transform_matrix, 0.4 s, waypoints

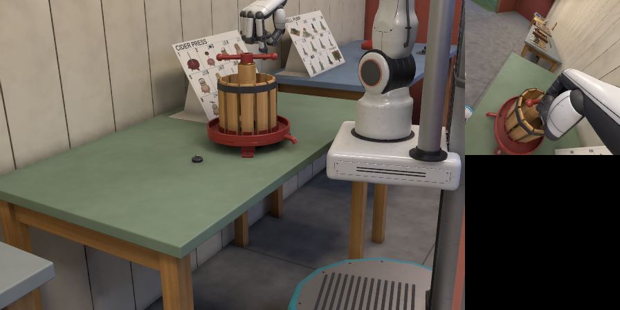R 418 -69 1028, 3 13 -99, 49 86 13, 0, tips 30 63 114, 25 65 175, 9 62 106, -14 57 94, -32 55 85. Base. Camera -25 1487 1302, 31 -89 -34, -95 -32 -3
matrix: -0.870 0.492 0.031 0.418 0.491 0.861 0.133 -0.069 0.039 0.131 -0.991 1.028; gripper: 0.000; thumb: 0.030 0.063 0.114; index: 0.025 0.065 0.175; middle: 0.009 0.062 0.106; ring: -0.014 0.057 0.094; little: -0.032 0.055 0.085
base: 0.000 0.000 0.000

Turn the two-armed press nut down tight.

matrix: -0.870 0.492 0.030 0.413 0.491 0.861 0.135 -0.060 0.041 0.132 -0.990 1.028; index: 0.025 0.062 0.174
